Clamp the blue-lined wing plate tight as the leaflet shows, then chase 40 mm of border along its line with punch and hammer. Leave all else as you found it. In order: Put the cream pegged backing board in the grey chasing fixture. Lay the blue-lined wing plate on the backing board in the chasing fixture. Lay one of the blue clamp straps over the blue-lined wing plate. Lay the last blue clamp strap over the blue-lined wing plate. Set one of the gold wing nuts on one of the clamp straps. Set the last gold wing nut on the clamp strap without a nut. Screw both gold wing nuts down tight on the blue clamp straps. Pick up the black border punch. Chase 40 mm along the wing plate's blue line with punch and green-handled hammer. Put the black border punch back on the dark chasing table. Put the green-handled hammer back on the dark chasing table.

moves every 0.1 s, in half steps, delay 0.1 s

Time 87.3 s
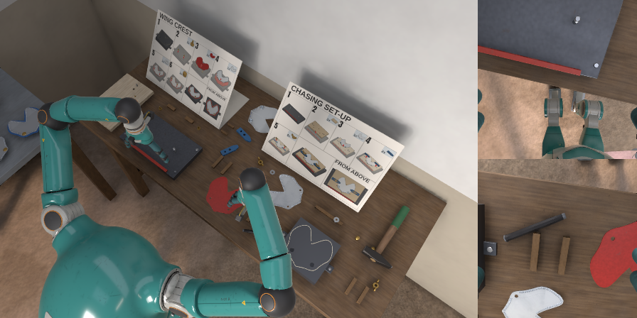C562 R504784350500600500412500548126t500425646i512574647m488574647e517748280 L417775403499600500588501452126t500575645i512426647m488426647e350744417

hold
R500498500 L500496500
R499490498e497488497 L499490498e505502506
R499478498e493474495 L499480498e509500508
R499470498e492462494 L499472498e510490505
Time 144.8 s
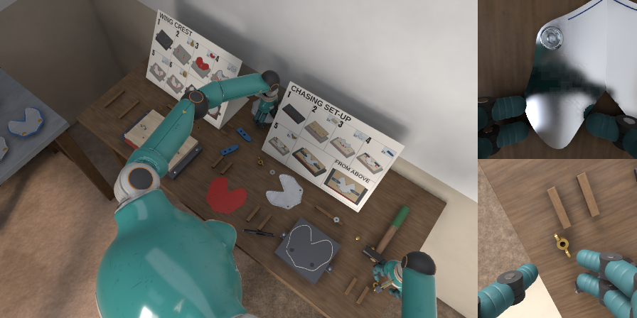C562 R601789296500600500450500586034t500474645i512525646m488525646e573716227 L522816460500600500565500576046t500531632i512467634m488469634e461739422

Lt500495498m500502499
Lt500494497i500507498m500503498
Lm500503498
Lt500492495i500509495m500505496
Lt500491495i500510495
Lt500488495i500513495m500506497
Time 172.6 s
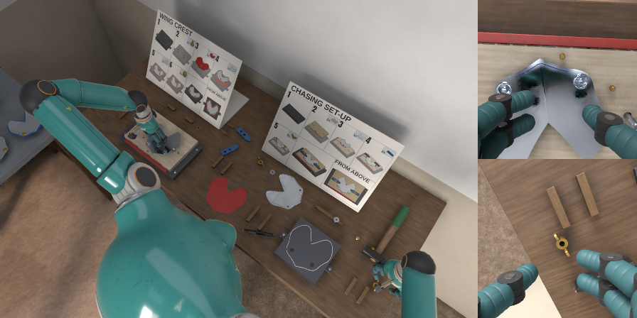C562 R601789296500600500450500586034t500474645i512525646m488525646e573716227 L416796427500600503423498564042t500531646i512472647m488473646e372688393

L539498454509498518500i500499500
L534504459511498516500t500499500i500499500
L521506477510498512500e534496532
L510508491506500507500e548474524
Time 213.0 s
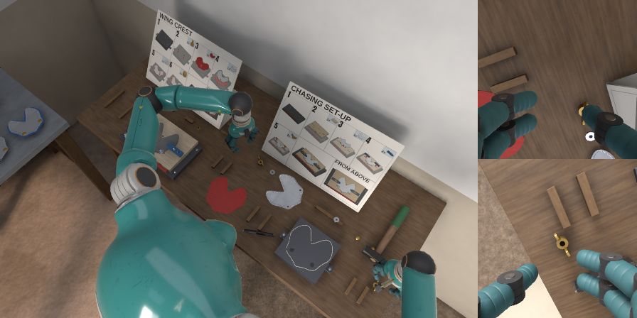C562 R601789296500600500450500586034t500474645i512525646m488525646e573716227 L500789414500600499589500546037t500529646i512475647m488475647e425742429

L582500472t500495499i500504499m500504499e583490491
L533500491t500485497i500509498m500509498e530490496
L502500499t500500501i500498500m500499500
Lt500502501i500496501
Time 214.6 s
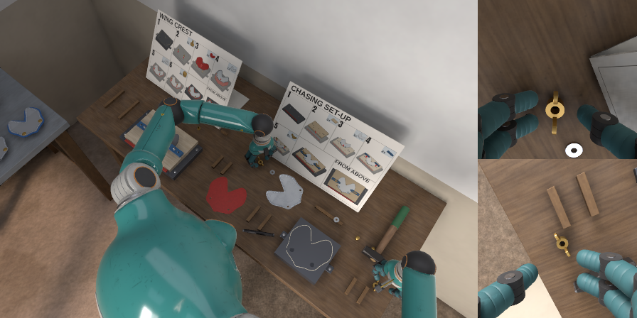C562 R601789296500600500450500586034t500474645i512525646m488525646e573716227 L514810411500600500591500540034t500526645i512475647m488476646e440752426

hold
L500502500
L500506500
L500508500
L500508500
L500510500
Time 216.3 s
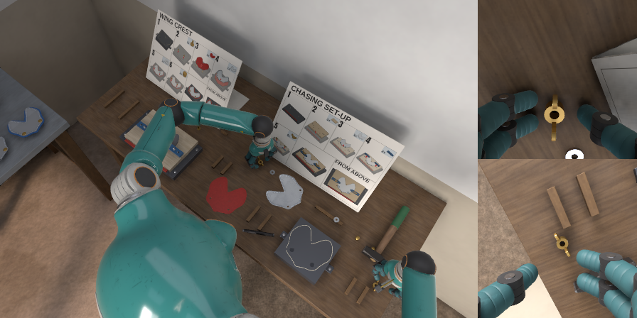C562 R601789296500600500450500586034t500474645i512525646m488525646e573716227 L514813411500600500591500540034t500526645i512475647m488476646e440753425

Li500505500
Lt500495500i500505500m500504500
Lt500495500i500505500m500504500
Lt500495500i500505500m500504500
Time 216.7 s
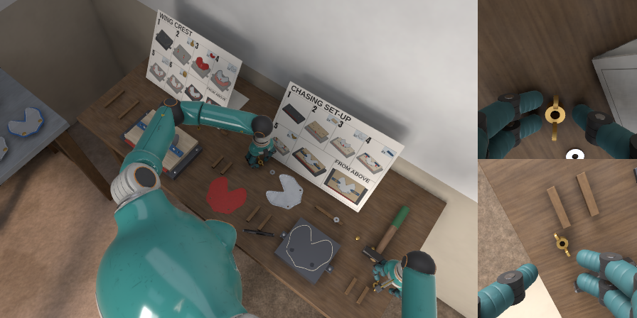C562 R601789296500600500450500586034t500474645i512525646m488525646e573716227 L514812411500600500591500540024t500521645i512480647m488480646e440753425

Lt500495500i500505500m500504500
Lt500495500i500505500m500504500
Lt500495500i500505500m500504500
Lt500495500i500505500m500504500
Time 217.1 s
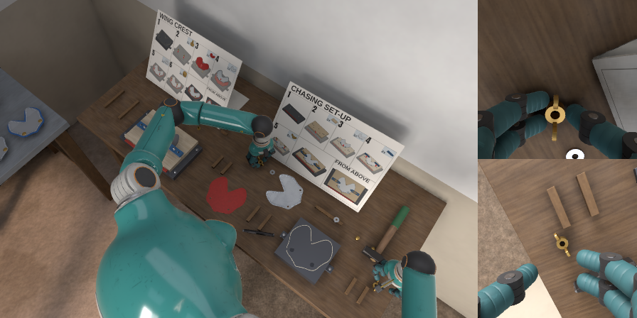C562 R601789296500600500450500586034t500474645i512525646m488525646e573716227 L514812411500600500591500540013t500515645i512485647m488484646e440753425

Lt500501500i500505500m500499500
Lt500498499i500501499m500501499
Lt500494497i500504498m500505498
Lt500488495i500505497m500509497
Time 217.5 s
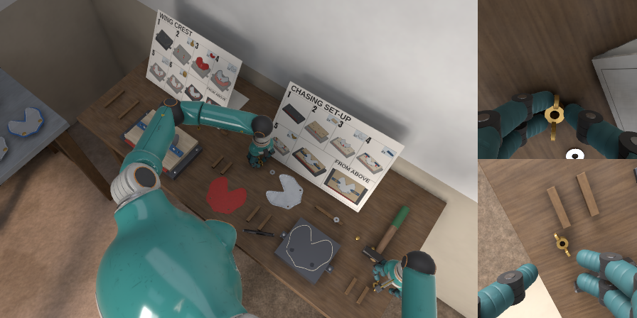C562 R601789296500600500450500586034t500474645i512525646m488525646e573716227 L514812411500600500591500540011t500514646i512489647m488484647e440753425

Lt500488495i500506497m500509497
Li500506498m500509497
L500498500i500506498m500510497
L500490500
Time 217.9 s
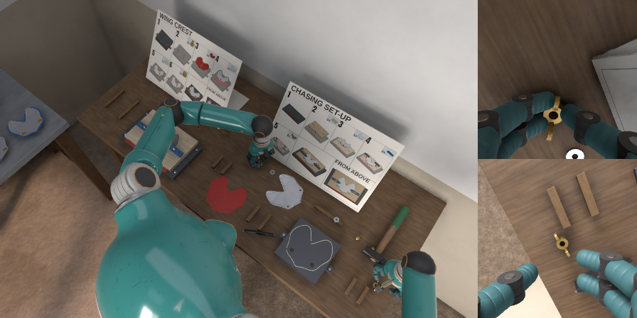C562 R601789296500600500450500586034t500474645i512525646m488525646e573716227 L514812411500600500591500540007t500511645i512490646m488485646e440753425

L500480500m500511496
L500466500
L500452500t500490496i500507498
L500434500m500511496
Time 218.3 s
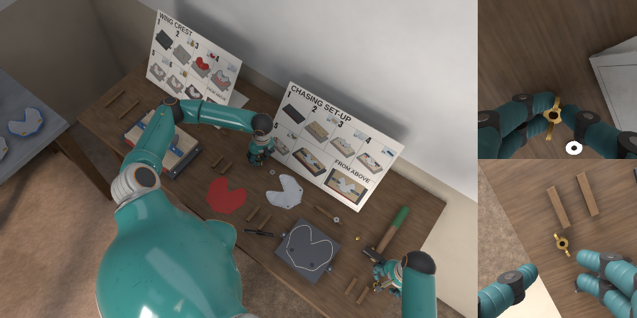C562 R601789296500600500450500586034t500474645i512525646m488525646e573716227 L514808411500600500591500541007t500511645i512490646m488485646e440751426

L500424500t500489495i500507497
L500448500
L500484500
hold
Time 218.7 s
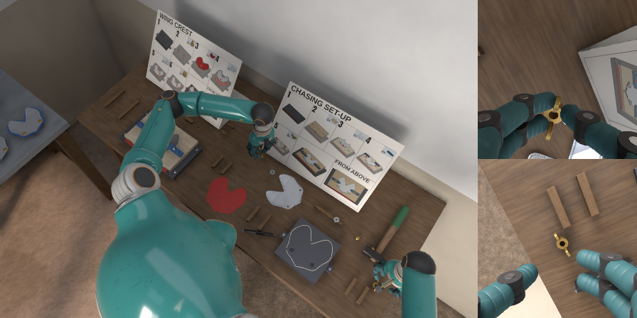C562 R601789296500600500450500586034t500474645i512525646m488525646e572716227 L514795411501600500591499540006t500511645i512491646m488485646e441745427

hold
L500464500
L500432500
L502448499
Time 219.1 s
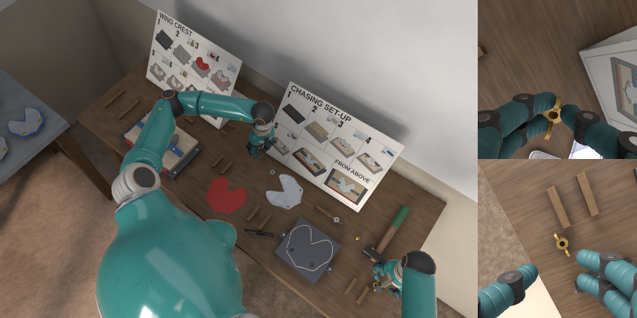C562 R601789296500600500450500586034t500474645i512525646m488525646e573716227 L514792411500600500591500541006t500511645i512491646m488485646e441743428

hold
L500500500
Li500506498m500512496
R500504500500498500500
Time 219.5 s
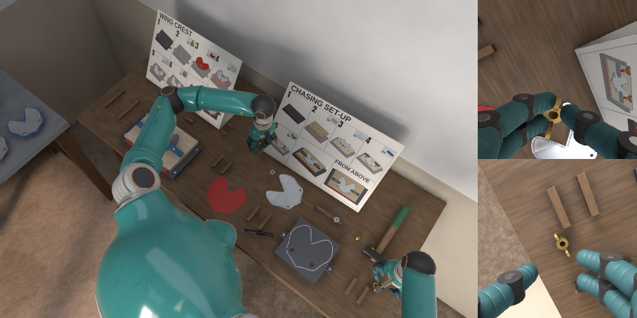C562 R601789296500600500450500586034t500474645i512525646m488525646e573716227 L514785411500600500591500541006t500511645i512491646m488485646e442740428

R501534504500484500500
R504566507500468500500
R504578507500466500500
R502572506499474498500
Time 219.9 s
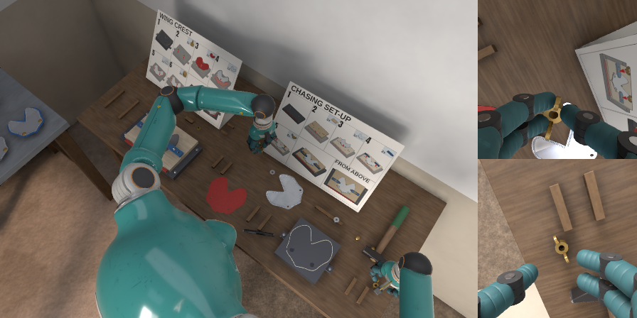C562 R602796297500600500440500580034t500474645i512525646m488525646e574719229 L514785411500600500591500541006t500511645i512491646m488486647e442740428

R501558502499486498500
R500542500
R500522500
hold
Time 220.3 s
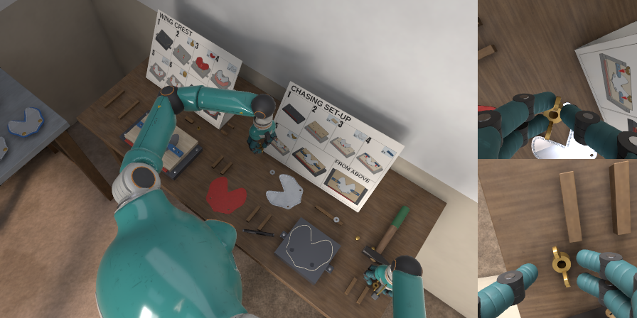C562 R602809297500600500430500572034t500474645i512525646m488525646e575726232 L514785411500600500591500541006t500511645i512491646m488486647e442740428

hold
hold
R500502500
R500504500
R500508500500498500500
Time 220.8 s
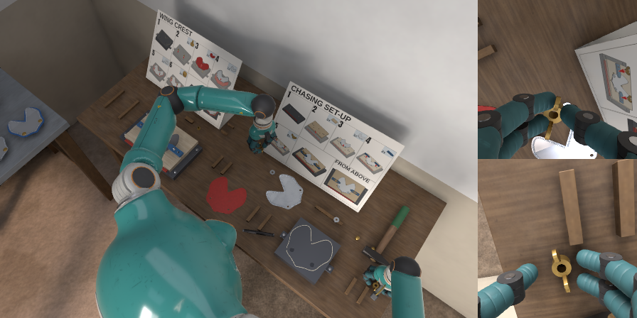C562 R602810297500600500430500572034t500474645i512525646m488525646e575726232 L514785411500600500591500541006t500511645i512491646m488486647e442740428

R500510500
R500510500
R500508500 Lt500490496m500512495
R500500500
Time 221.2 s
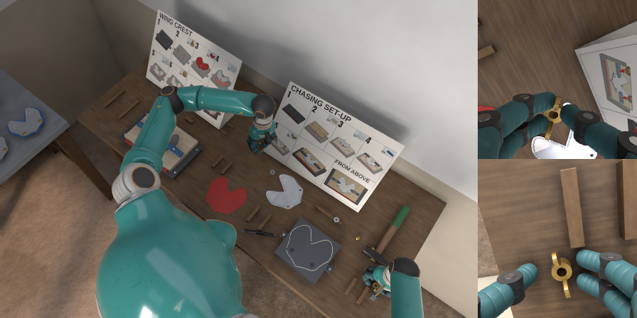C562 R602812297500600500430500571034t500474645i512525646m488525646e575727232 L514785411500600500591500541006t500511645i512491646m488486647e442740428

hold
hold
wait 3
R500498500
Rt500504500i500497500m500497500
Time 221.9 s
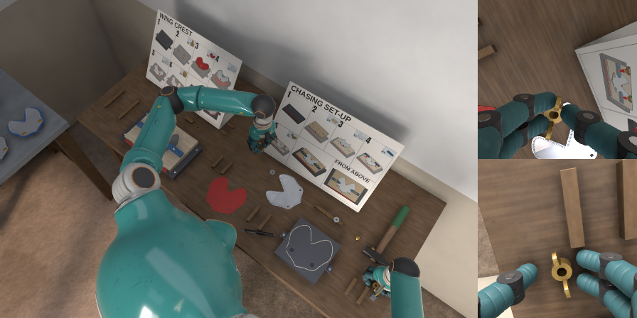C562 R602812297500600500430500571034t500474645i512525646m488525646e575727232 L514785411500600500591500541006t500511645i512491646m488486646e442740428

R500498500t500505500i500496500m500496500
Rt500505500i500496500m500496500
Rt500505500i500496500m500496500
Rt500505500i500496500m500496500
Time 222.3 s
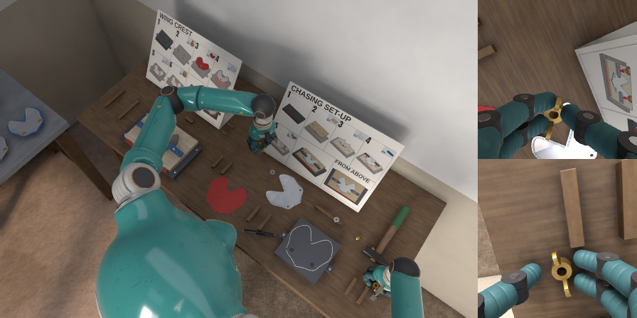C562 R602812297500600500430500571027t500478645i512522646m488522646e575727232 L514785411500600500591500541006t500511645i512491646m488486646e442740428

Rt500505500i500496500m500496500
Rt500505500i500496500m500496500
Rt500505500i500496500m500496500
Rt500505500i500496500m500496500
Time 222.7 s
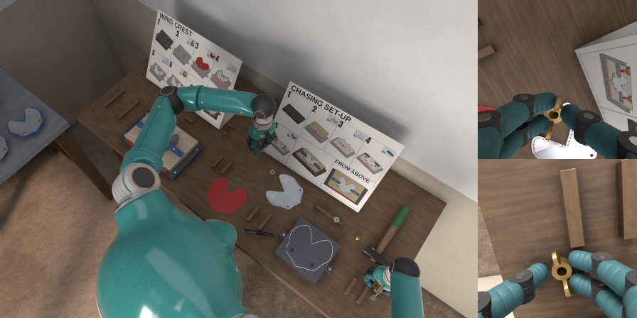C562 R602812297500600500430500571017t500484645i512517646m488517646e575727232 L514785411500600500591500541006t500511645i512491646m488486646e442740428

Rt500505500i500496500m500496500
Rt500501500i500496500m500499500
Rt500501500i500499500
Rt500506497i500497498m500496498
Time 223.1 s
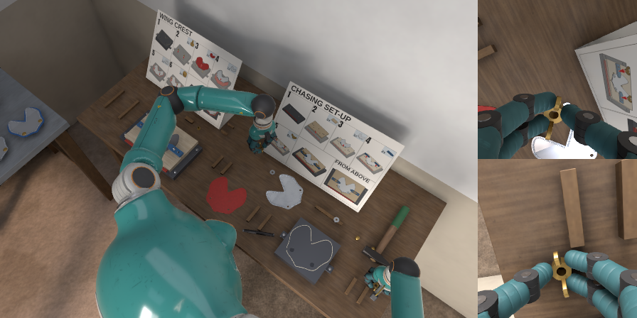C562 R602811297500600500430500571010t500487646i512514647m488515647e575727232 L514785411500600500591500541006t500511645i512491646m488486646e442740428

Rt500511495i500494497m500492497
Rt500514493i500491496m500490496
Rt500512495
R500498500
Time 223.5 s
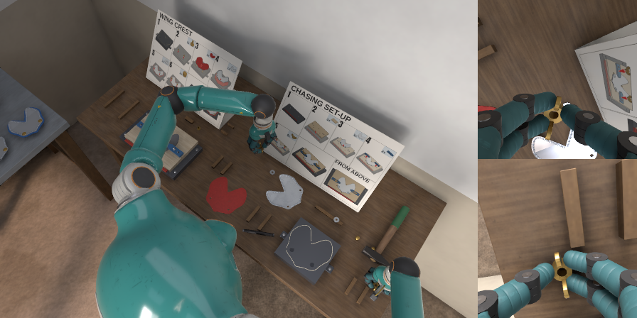C562 R602812297500600500430500571008t500489645i512513646m488515646e575727232 L514785411500600500591500541006t500511645i512491646m488486646e442740428

R500490500m500490496
R500480500
R500468500
R500454500 Li500505498m500513494
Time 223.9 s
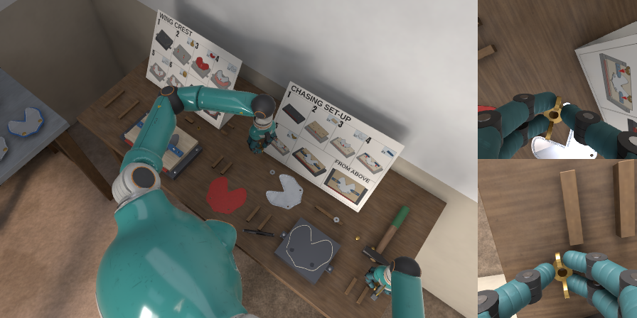C562 R602809297500600500430500571007t500489645i512513646m488514646e575726232 L514785411500600500591500541006t500511645i512491646m488486646e442740428

R501432502
R500424500
R500448500
hold
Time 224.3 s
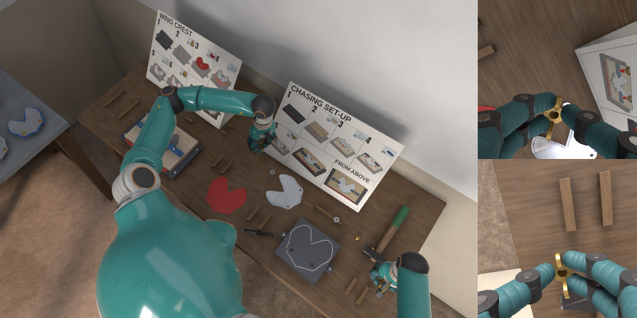C562 R602796297501600500430501571007t500489645i512513646m488514646e574721229 L514785411500600500591500541006t500512645i512491646m488486646e442740428

hold
hold
R500466500 L524500491500518500500
R500438500 L549502484500534500500
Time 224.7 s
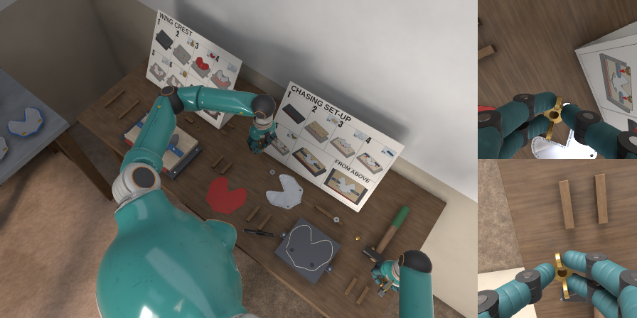C562 R602794297500600500430500571007t500489645i512513646m488514646e574720229 L514785411500600500591500541006t500512645i512491646m488487646e442740428

R502454499 L559504481502540499500
R500488500 L555504480502538499500
L534502488500524500500
L512498497
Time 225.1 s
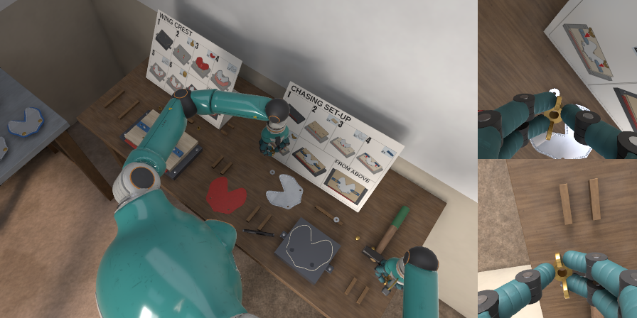C562 R602785297500600500430501571007t500489645i512513646m488514646e573717228 L525786407500600500599500514006t500512645i512491646m488487646e454741425

L500500500
hold
hold
B499503503
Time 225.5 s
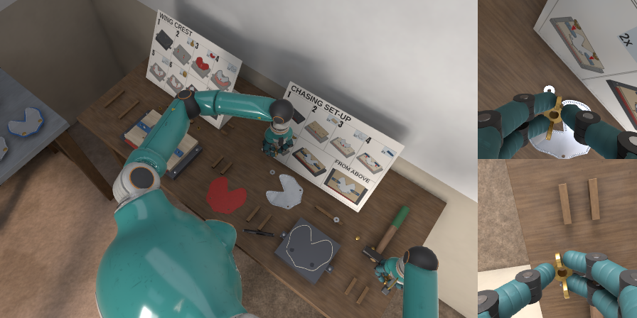C562 R602785297500600500430501571007t500489645i512513646m488514646e573717228 L527786406500600500599500510006t500512645i512491646m488487646e455741424

B497507509
B495512516
B493517523
B491521528
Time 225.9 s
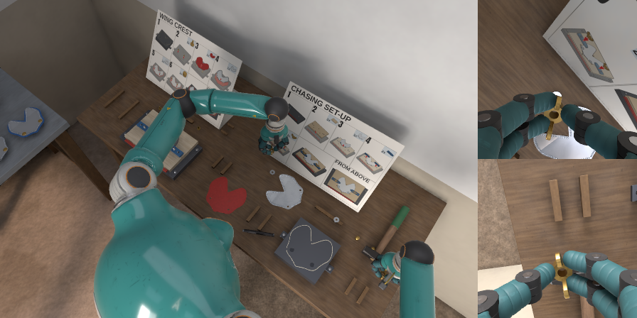C562 R599785303500600500428500569007t500489645i512513646m488514646e572717233 L522786409500600500599500513006t500512645i512491646m488487646e449741426

B489525533
B487529538
B486531542
B485533544
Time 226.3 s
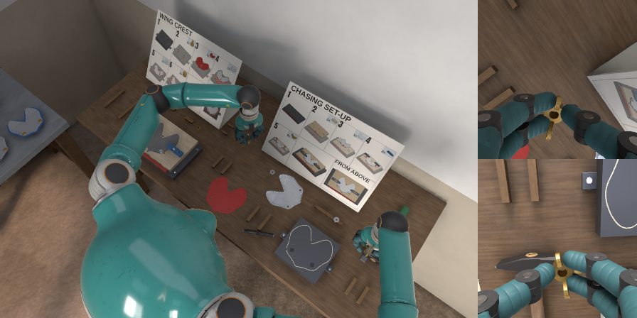C562 R588785323500600500421500562007t500489645i512513646m488514646e567717251 L500786422500600500597500523006t500512645i512491646m488487646e426741430

B484535546
B484536548
B484535548
B484534547
